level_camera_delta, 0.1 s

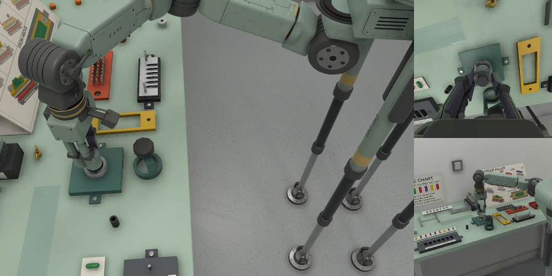R -238 676 440, 0 100 0, 17 0 99, 34. Base. Camera 759, 0 82 58, 100 0 0

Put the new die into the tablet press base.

R500501500500500500466 B500500500
